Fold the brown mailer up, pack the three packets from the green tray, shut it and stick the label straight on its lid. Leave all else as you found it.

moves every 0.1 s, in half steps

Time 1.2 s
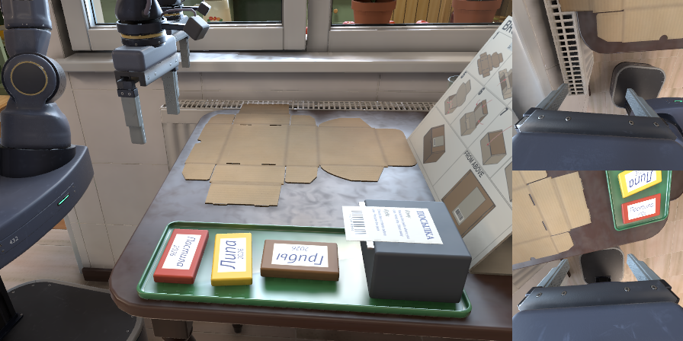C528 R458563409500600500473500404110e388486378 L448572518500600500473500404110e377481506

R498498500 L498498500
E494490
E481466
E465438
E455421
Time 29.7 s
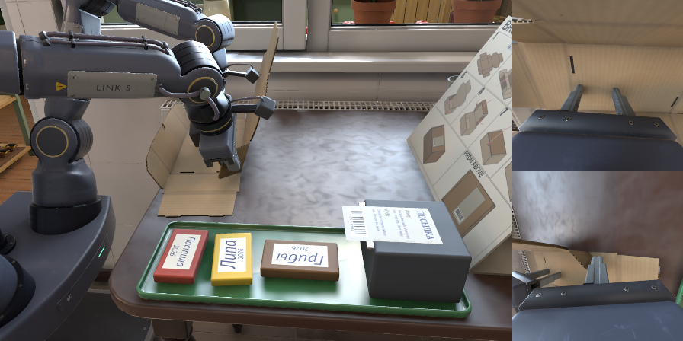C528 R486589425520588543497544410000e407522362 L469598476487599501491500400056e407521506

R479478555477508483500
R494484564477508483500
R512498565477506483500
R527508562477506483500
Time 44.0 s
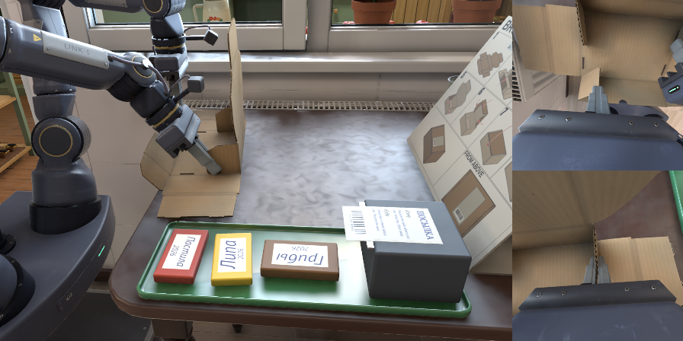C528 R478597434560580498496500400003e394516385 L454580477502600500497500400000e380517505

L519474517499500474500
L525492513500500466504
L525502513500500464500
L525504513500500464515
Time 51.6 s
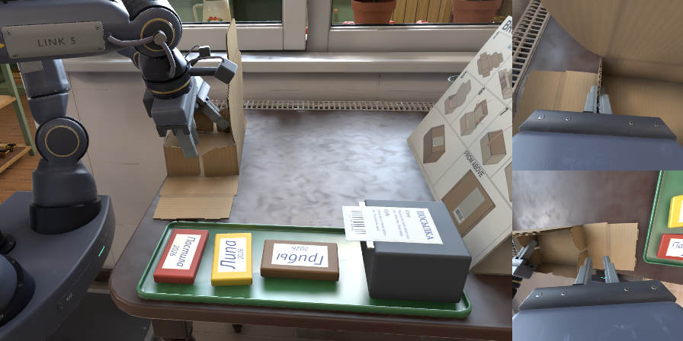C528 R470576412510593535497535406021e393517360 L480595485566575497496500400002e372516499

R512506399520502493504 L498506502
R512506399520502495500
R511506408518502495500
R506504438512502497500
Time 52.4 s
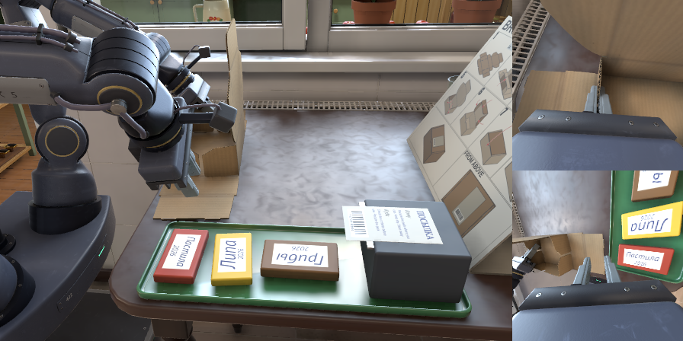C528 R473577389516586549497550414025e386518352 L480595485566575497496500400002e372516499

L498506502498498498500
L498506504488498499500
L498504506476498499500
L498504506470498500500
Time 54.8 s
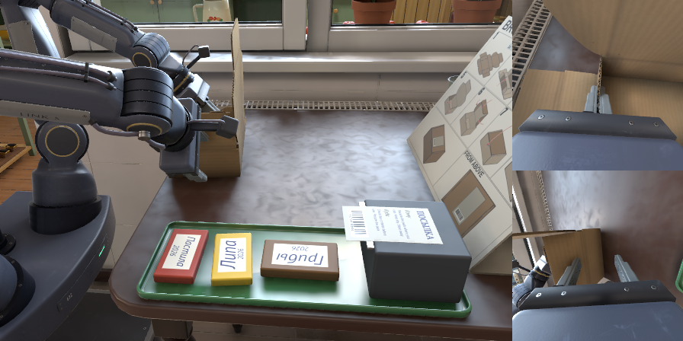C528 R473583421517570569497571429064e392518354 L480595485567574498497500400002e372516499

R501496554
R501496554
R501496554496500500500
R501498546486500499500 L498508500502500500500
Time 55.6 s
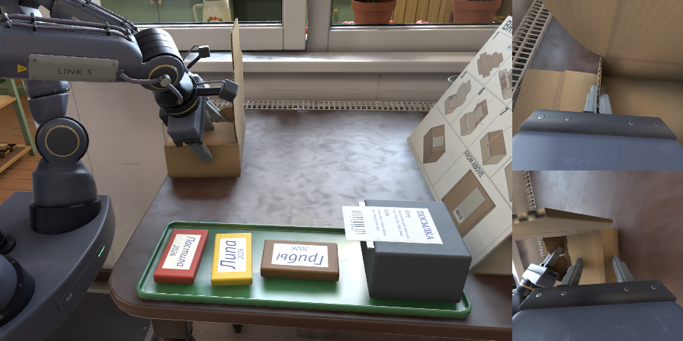C528 R474584436521584550497552415056e397517365 L480595485567574498497500400002e372516499

R506514500465508490497
R506514498467508484500
R508516496467508482495
R508516496467508480500
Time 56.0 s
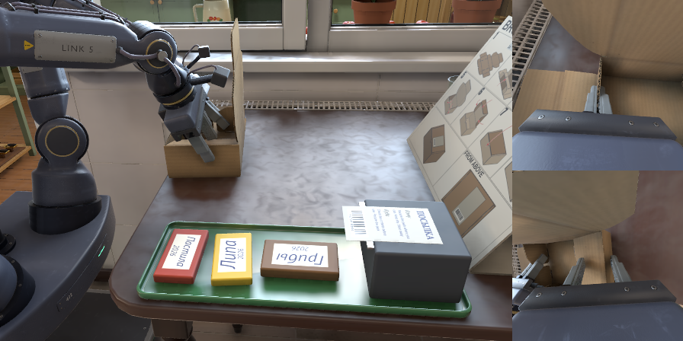C528 R475586436533590528496531405048e395516373 L480595485567574498497500400002e372516499

R508514494467508480494
R508518494469506478500
R508522492469504476496
R508530492469504476500
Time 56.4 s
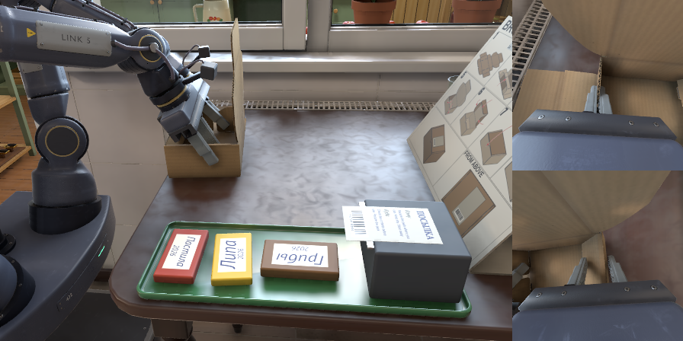C528 R477590435548588508496511401039e392515381 L480595485567574498497500400002e372516499

R508532492471502478487
R507520490479502483500
R503502488491500487486
R503492484497500490500
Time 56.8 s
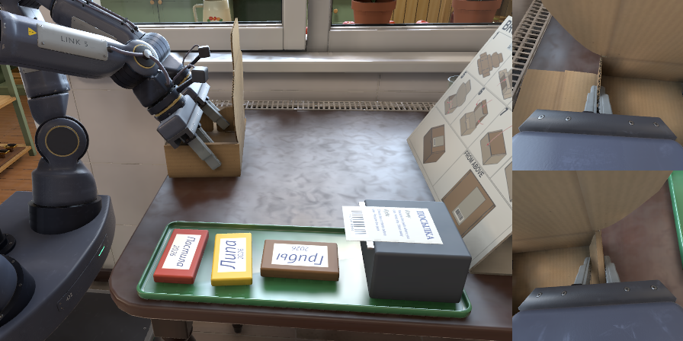C528 R478592434557582499496501400021e390515387 L480595485567574498497500400002e372516499

R503492480499502490490
R505490482496504492491
R503490484496504494492
R503486486496502498492
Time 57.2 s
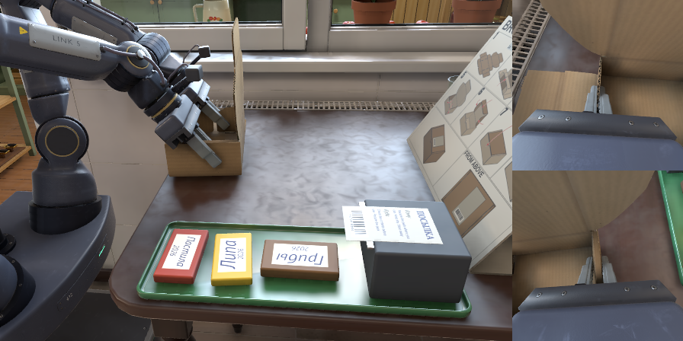C528 R479591432562579498496501400016e388514386 L480595484567574497497499400002e372516499

R501486488498502500492
R503488490 L496508506
R500492496500502500495
R500494494500502500495
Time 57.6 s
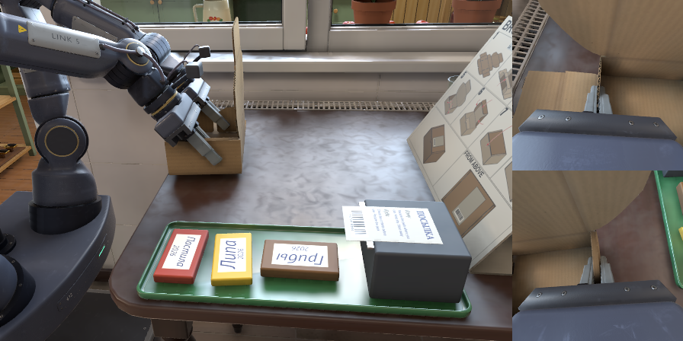C528 R479590432561579497496499400010e388514386 L480595484567574496497498400003e372516500

R500494494502502500495
hold
hold
L498498500500500500500
hold
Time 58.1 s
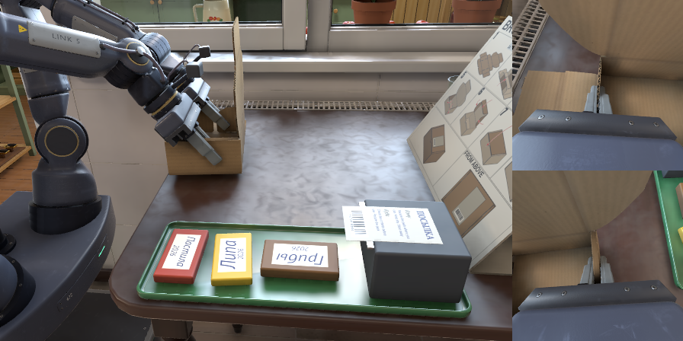C528 R479590431561579497496499400010e388514386 L480595484567574496497497400003e372516500

hold
hold
L498498500500500500500
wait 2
L498500500
hold
L498498500500500500500
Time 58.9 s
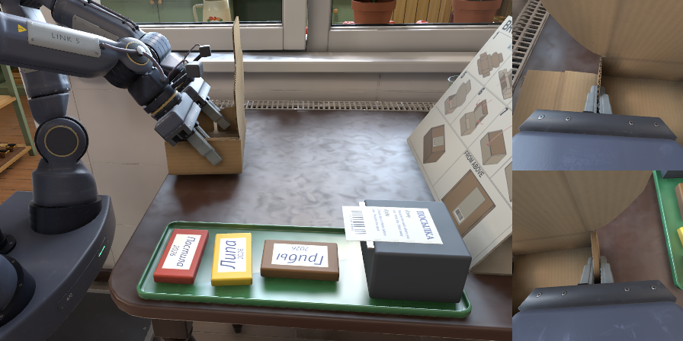C528 R479589431561579497496499400010e387514386 L480594483567574495497496400002e372516500

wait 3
R500498498502502498506 L498498500500500500519
hold
hold
R498496498
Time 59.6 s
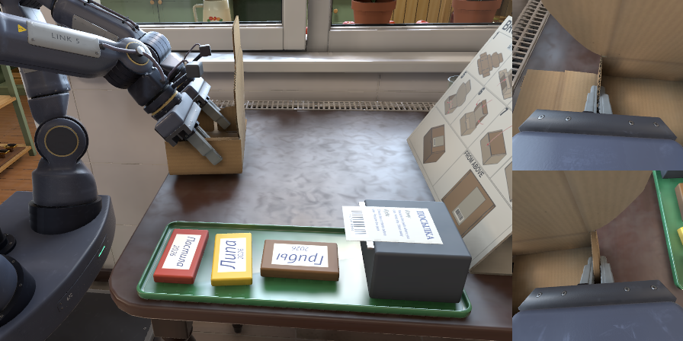C528 R479589431562579497496499400010e387514386 L480594484567574496497496400007e372516500

R498496498502502500500
hold
hold
hold
hold
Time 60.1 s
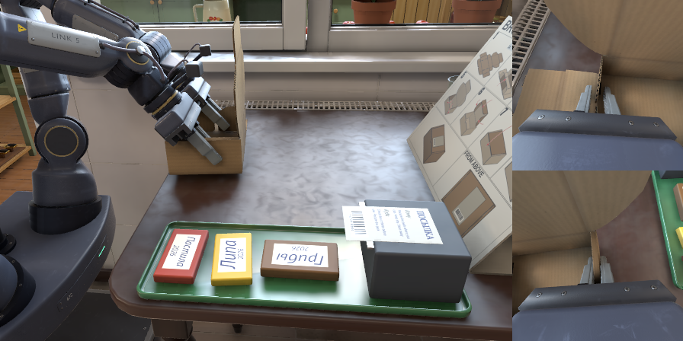C528 R479589431562579496495499400010e387514386 L480594484566575495497496400021e372516500

R498510500 L488488503506500498500
R498526500 L473472509508500498500
R498534498 L465456508
R498530500 L468444504
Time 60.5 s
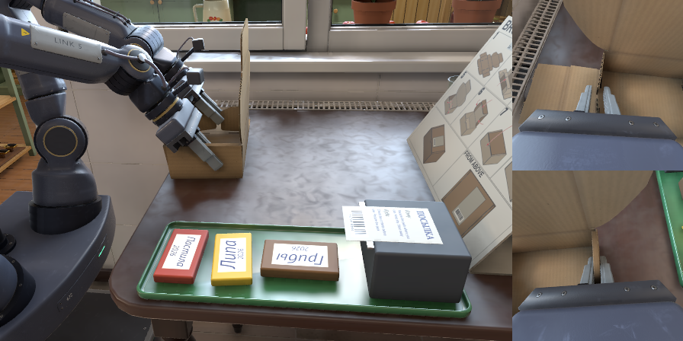C528 R479593431562579497495500400010e388515387 L476589485567574498497500400021e365517498

R496534500 L476440501
R498536500 L482438501
R498532498 L488454501
L496478500
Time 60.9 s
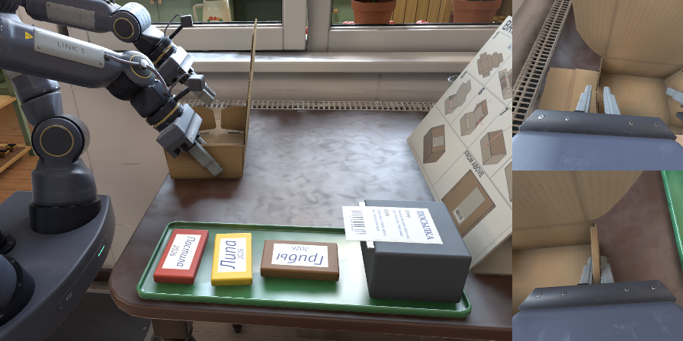C528 R479595431560580497495500400010e389515388 L472578485567574498497500400021e357519498

hold
hold
R502518498498500496490
R500514498 L504498500500500502500
R500508498500500498500 L515496513491504512500
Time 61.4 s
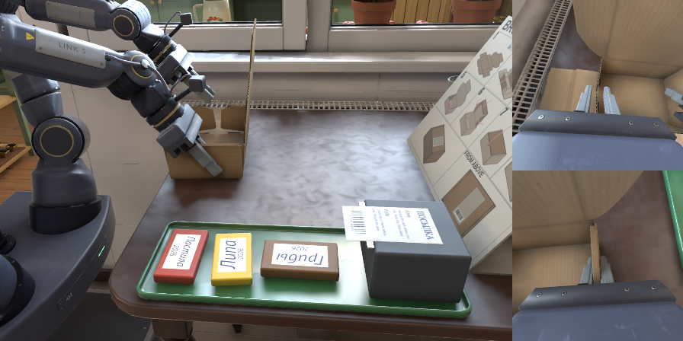C528 R479596431559581497495500400010e389515388 L472578485567575498497500400021e357520498

R502502494 L529496524483508521500
R512498471500502498500 L538496532478512529500
R525494443500506498500 L538494532480512529503
R532494426500508500500 L536494530480512529500
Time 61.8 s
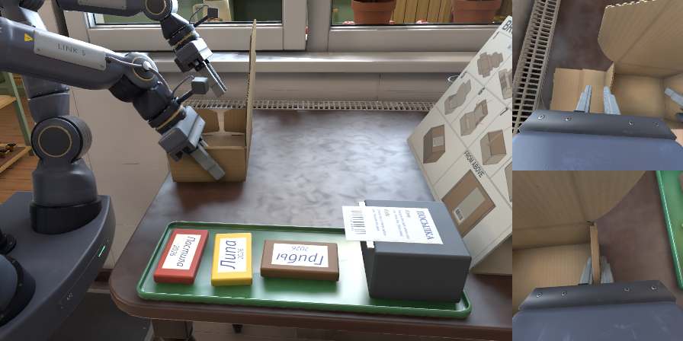C528 R481595426560580497493501400009e390515385 L479577491552584483491485401021e371518504

R532496426500508500500 L536494532478512529500
R532500424500508500500 L538494532478512529500
R530506430500506498500 L536494532478512527500
R517504455 L534494530478510527500
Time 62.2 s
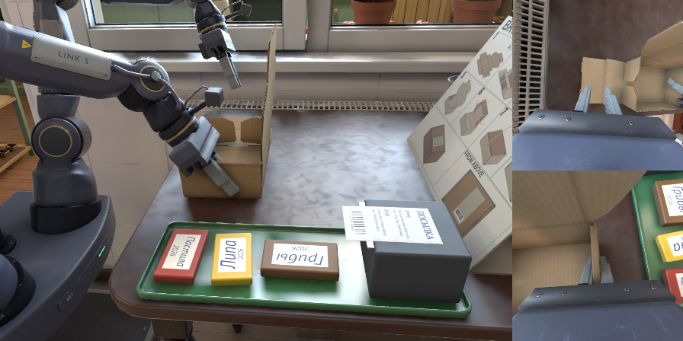C528 R488596411559581494489501401009e392515380 L487576498532589466487468406024e391518507

R505504480500502498500 L536494532478510529500
L536496532478510529500
L534496528480510527500
L521496517487506517500
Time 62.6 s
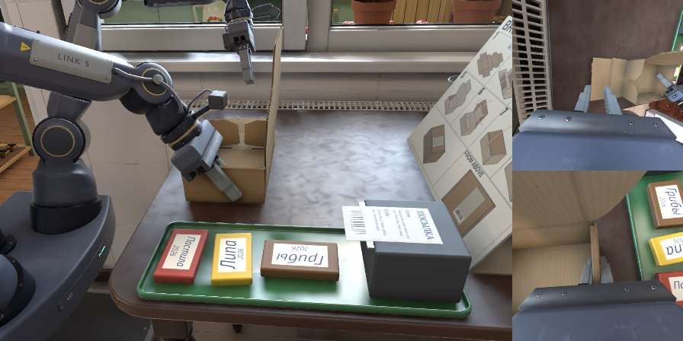C528 R489596409558581493488501401009e392515379 L495575504511586451489452413024e413524511

hold
hold
hold
hold
hold
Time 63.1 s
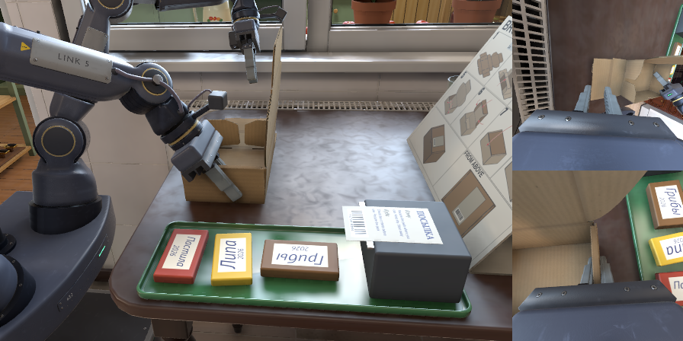C528 R489596409558581493487501401009e392515379 L496575505508586449490450414024e416526511

hold
L496498498
hold
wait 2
R500500498512500495500
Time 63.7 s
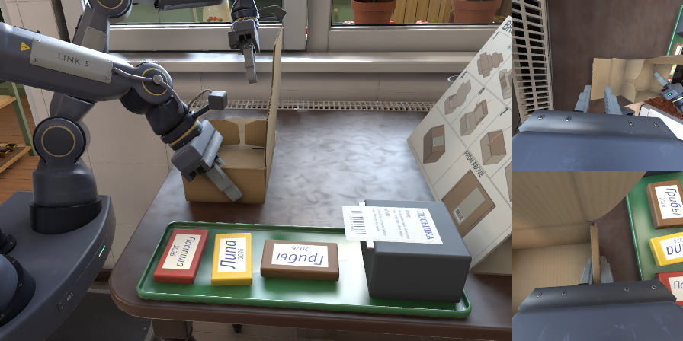C528 R489596409558581493487501401009e392515379 L495575505508586449490450414024e416526511

R500498496524500493500
R498498496530500494500
R498498498530500494500
R498496498530498494500
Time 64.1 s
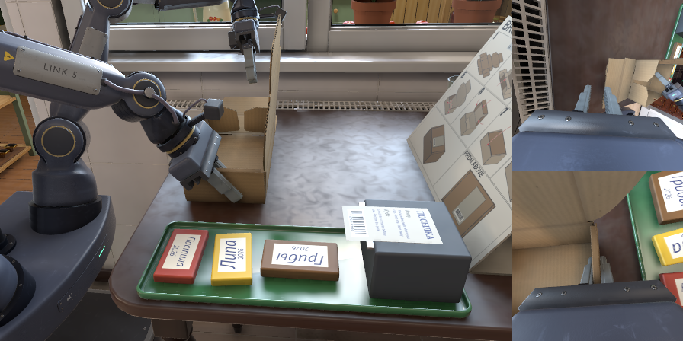C528 R489595408561579508487519403009e390515372 L495575505508586449490450414024e416526511

R498494496530500496500 L498500496
R498494496520500497500 L499514480490500501500
L502528464480500503500
L502538456476500503500
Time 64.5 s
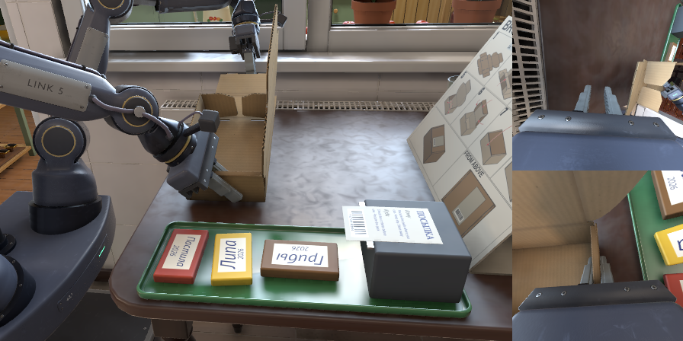C528 R489595408563576519488533406009e389515366 L496578502507582443490444418024e417526512

L503538452476500503505
L497532450476500503500
R498500500498500500500 L495526452478500503500
R498502500488500501500 L494514468486500501500
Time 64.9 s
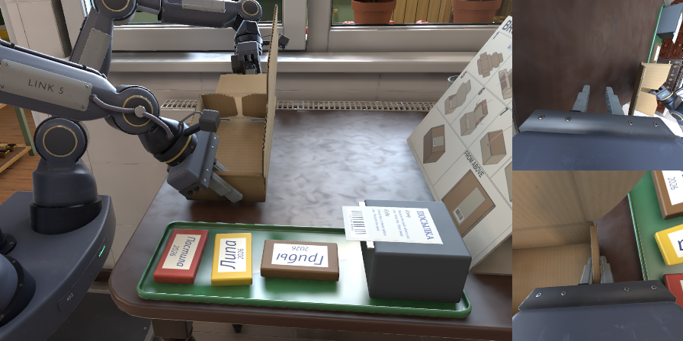C528 R489595408562576519488533406009e389515366 L496585492505572430492431428029e418528513

R498502502478500503500
R498502504472500502500 L498498498
R500502504470500502500 L498494494500500498516
R500504502468500502500 L495486474
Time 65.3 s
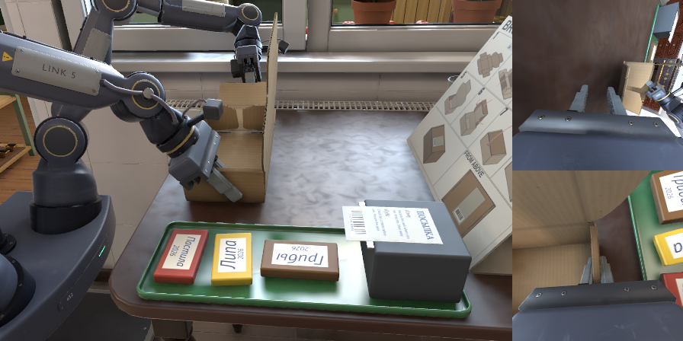C528 R489595409560580505488515402009e390515373 L495585490505570429492429430043e418528513

R500504502470500502500 L493478450500500500519
R500504500480500501500 L490484435
L490496433500500500505
L490500435
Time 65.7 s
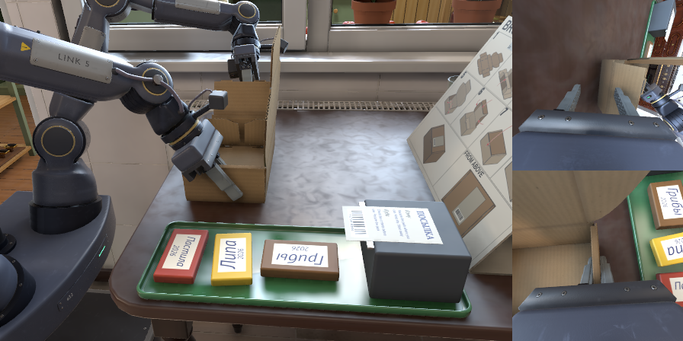C528 R489596409558581494488501401009e392515379 L494583479505570429492429430064e415525511

L489498439
R498502496500500496500 L491494445
L491494445
L493494444502500500500
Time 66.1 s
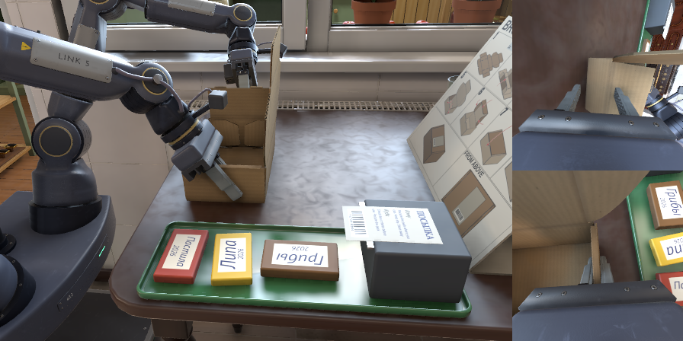C528 R489596409558581493488501401009e392515379 L493582468505570429492429430063e413523508

L491496443506500498500
L493500450514500497500
L494504462522500495494
L497506474531498492500
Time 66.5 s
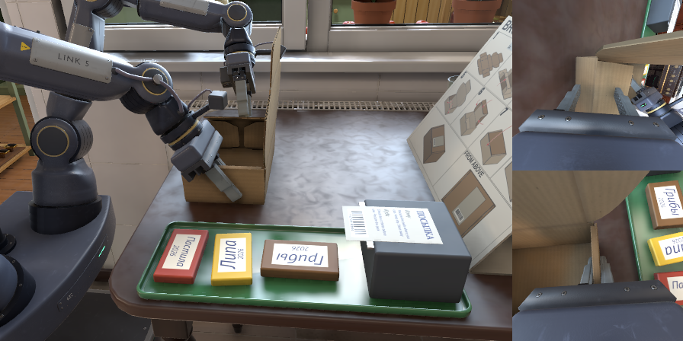C528 R489596408558581493487500401009e392515379 L492582459507576435491435424064e412522506

L499508484535496488492
R500502502 L500512492535494486500
L504512496533492482496
L506514500531492480500
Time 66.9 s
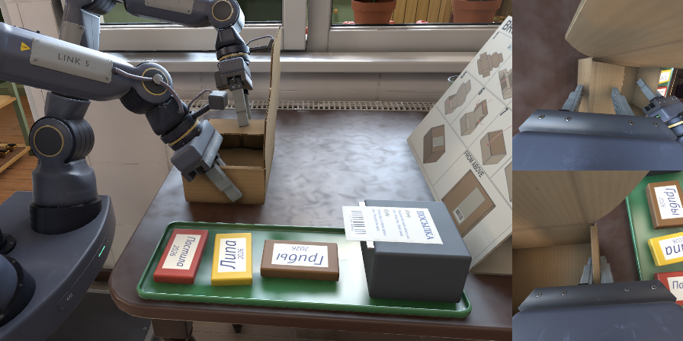C528 R489596409558581493487500401009e392515379 L492585456517588455489456411052e408520503

L508514500529492476495
L508514500527492476500
L508514500528494474495
L508518502528494474500
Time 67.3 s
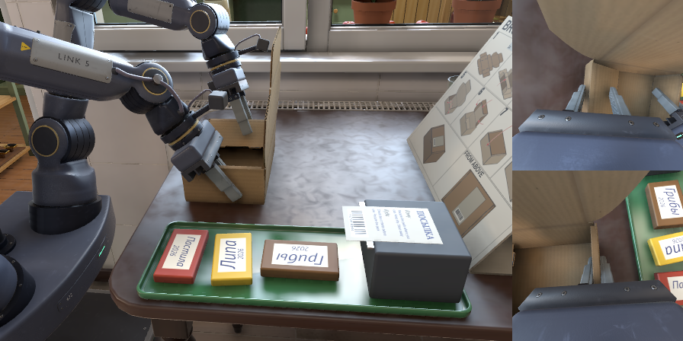C528 R489596409558581493487500401009e392515379 L494587457534591475488478403043e403518502

L508522502526496473494
L508530504526498471500
L508532500524498473487
L508520504513500479500
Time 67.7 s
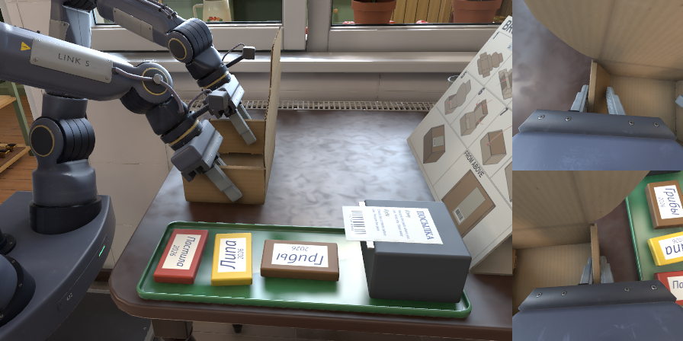C528 R488596408558581492487500401009e392515379 L496592458552585492488498401027e401517501

L504504504503500486485
L504496508499500490500
L505492512501498490490
L505490512500498492490
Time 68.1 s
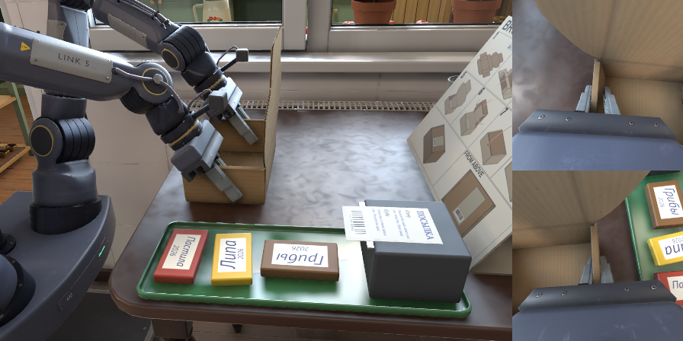C528 R489596408558581493487500401009e392515379 L496592459559581492487499401020e399517502

L505488510500498494490
L504488508502498496491
L504486506502498496492
L502488504502498498492
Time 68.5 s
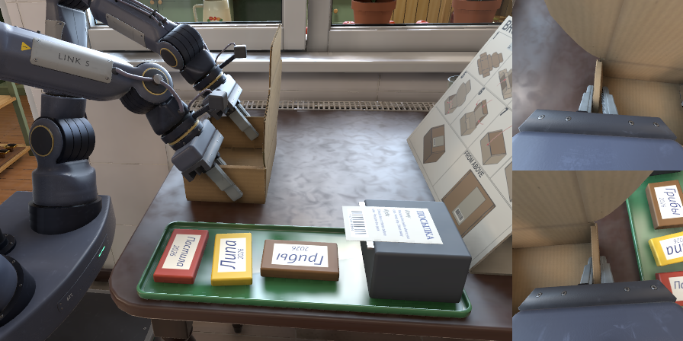C528 R489596409559581493487501401009e392515379 L497590460561579491487499401014e398517502

L502492502502498498493
L500496502502498500494
L500496502500498500494
L500496502500500500495
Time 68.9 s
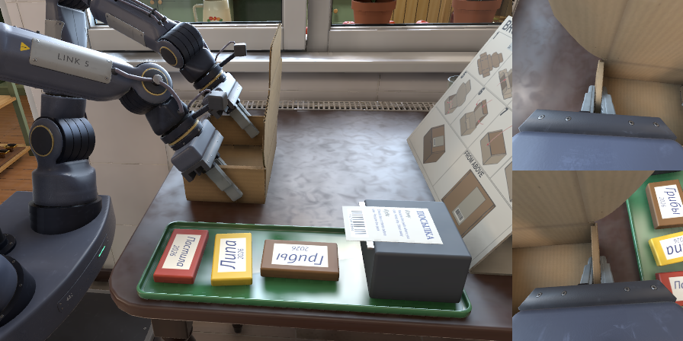C528 R489595409559581493487502401009e392515379 L497590460561579492487500401009e398517502

L500496500500500500495
L500496500498500500495
hold
hold
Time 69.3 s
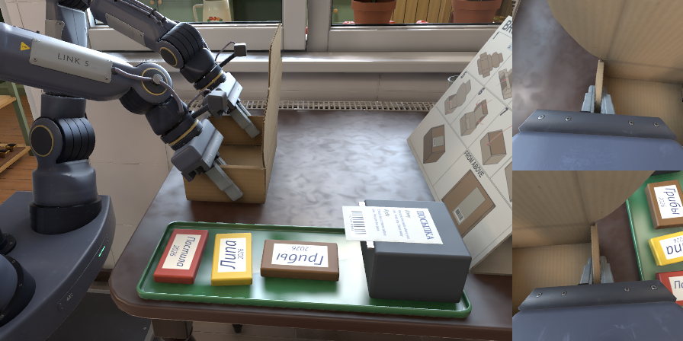C528 R489595409559580493486502401009e392515379 L497589460561579493487501401009e398517502

L498512500496498500506
L498528500
L500534500498498500500
L500534500
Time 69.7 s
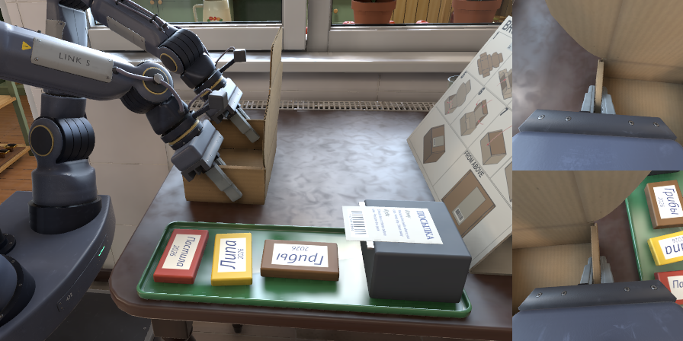C528 R489596409558581492486500401009e392515379 L497593460562578492487500401009e399517502

R500502502 L498538500
L498540500
L498532500500498502506
hold
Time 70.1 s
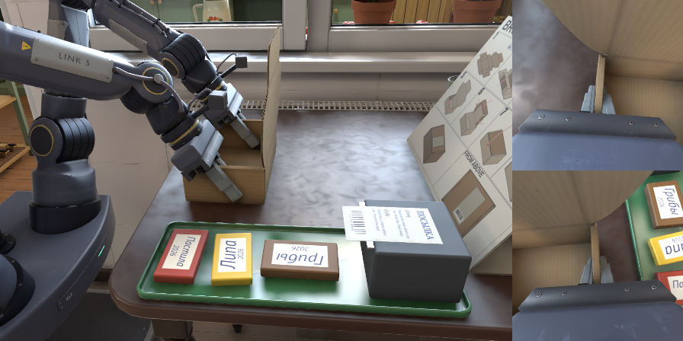C528 R489596409558581492486500401009e392515379 L497595460560580492487500401010e400517502

hold
hold
R500500500500500500500
hold
hold
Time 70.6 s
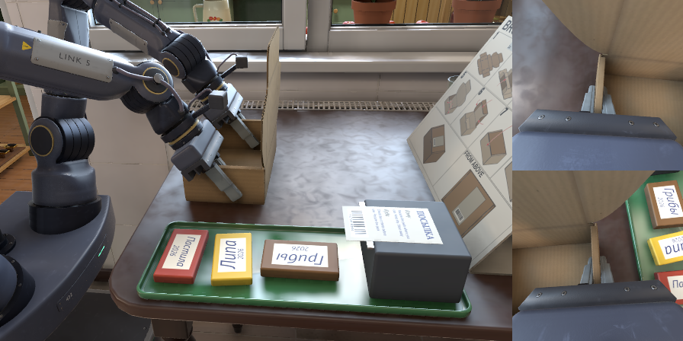C528 R489596409558581492486500401009e392515379 L497596460559580492487500401010e400517501

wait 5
R500500500500500500510 L502522500500498496510
R500502500500498498503 L500518500
R500502500500498498515 L500512498500500496514
L498506498
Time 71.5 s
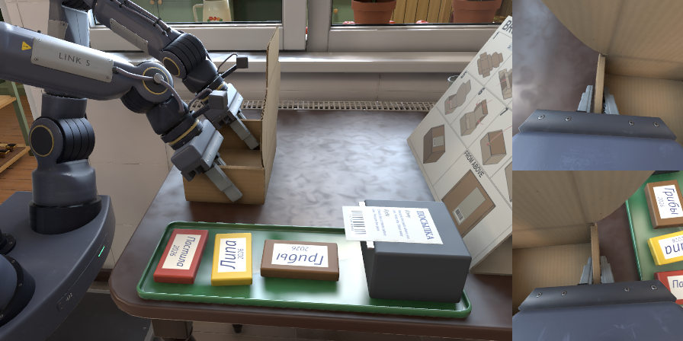C528 R489596409558581492486500401017e392515379 L497596460559581492486500401024e400517501

R500504498500500498500 L498502498500500496500
L498502498
L498502498
hold
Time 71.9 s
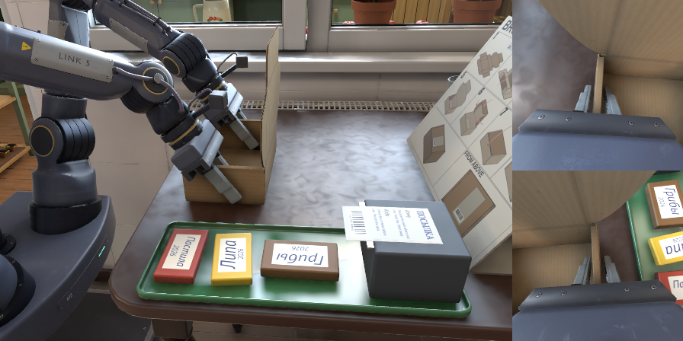C528 R489596409558581492487500401024e392515379 L497595460559580491486500401024e400517502

L498504500500498498500
hold
hold
hold
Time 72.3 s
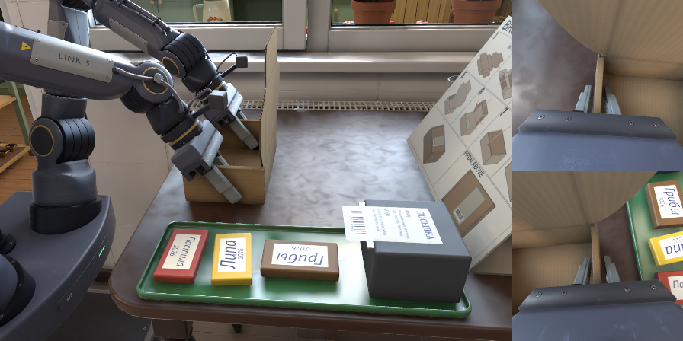C528 R489596409558581492487500401024e392515379 L497595460559580491486499401024e400517502

R500498498e500494502 L498498500e502494498
R500486498e500482502 L498486500e502482498
R500468498e500466502 L498470500e502466500
R498452498e498456502 L498454500e500456500
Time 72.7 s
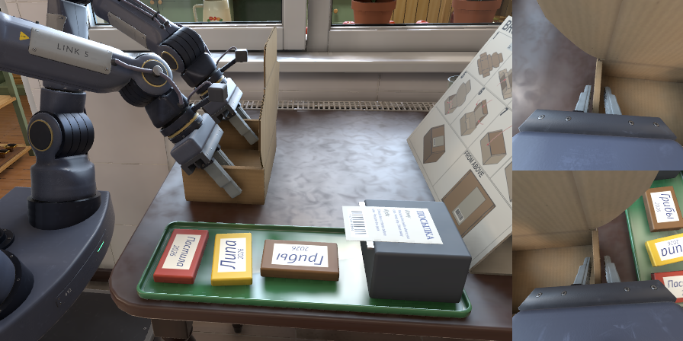C528 R489591409558581492487500401024e392512379 L497591460560580492487500401024e400514502

R498444498e496454498 L498444500e496454502
R498444500e498456498 L498444500e496456502
R498450500e500456498 L498450500e500456500
R498456500e502456500 L498456500e502456498
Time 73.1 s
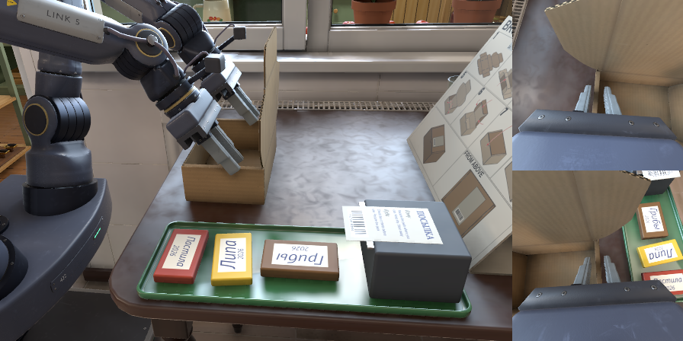C528 R489581409559581492486500401024e391502379 L497580460560580492487500401024e399505502

R498460500e502458502 L498458500e502456498
R498458500e502456502 L498456500e502456500
R498454500e502456502 L498454500e502456500
R498456498e502456500 L498456500e502456500
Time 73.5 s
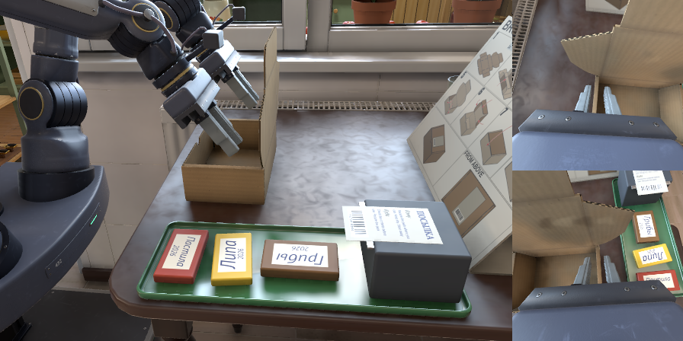C528 R489572409559581492486500401024e392493379 L497572460560580492487500401024e399496502

R498454500e502456500 L498454498e502456498
R498456500e502456502 L498456498e502456498
R498456500e502456502 L498456500e502456498
R498464498e504456504 L498464500e506456498
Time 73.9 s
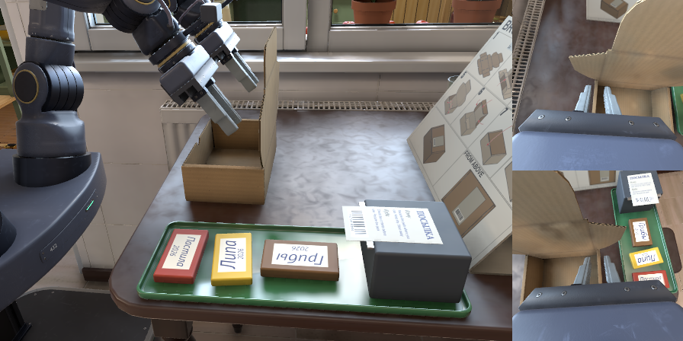C528 R489563409559581492486500401024e392484379 L497563460560580492487500401024e399487502

R498478500e506466504 L498476500e506466498
R498490500e504484504
hold
hold
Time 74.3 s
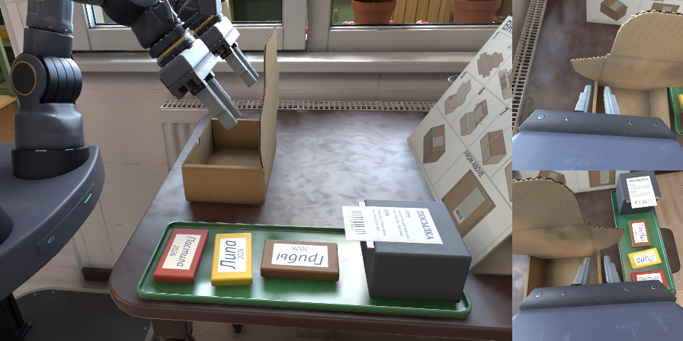C528 R489561409558581492486500401024e392480379 L497561460560580492487500401024e400482502

L498496498
hold
R496500498500500504512 L496498504502504502500
R486510493503500518500 L489496517504514508500
R475522489504500532524 L482492529503524514500
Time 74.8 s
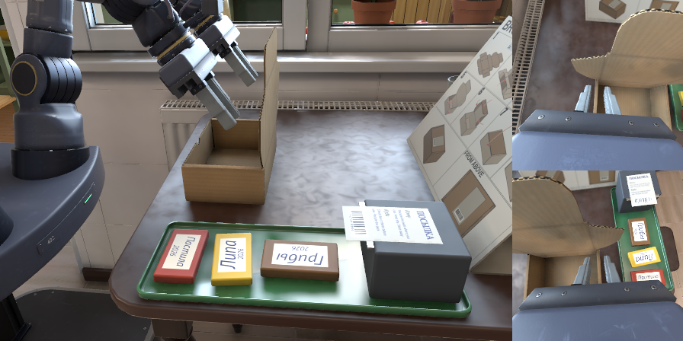C528 R488562408554584492486500401024e393480378 L496561461557581490483501402024e399482502

R471526486506500538500 L480488533503530518500
R469526488506500538527 L480488533503532518500
R469526488506498538500 L480490533503532518500
R469526488504498540512 L480490535505532518503
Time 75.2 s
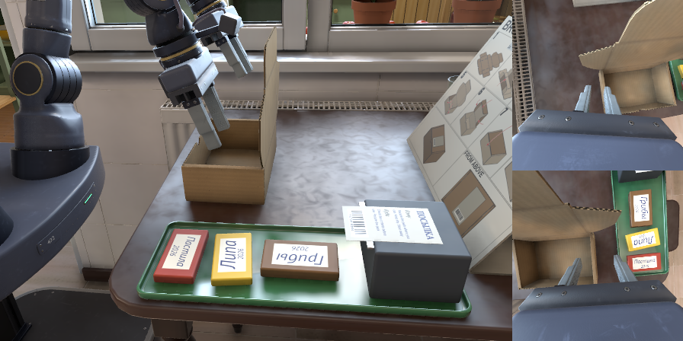C528 R482568406530595496487500401061e399482375 L492559468544588481462499407024e396483505

R469526488506500540500 L478490535505534518500
R473524484506500536507 L480492531503534516500
R480520467504500530500 L489492523501534512500
R491514443503500522500 L495492514498534508500
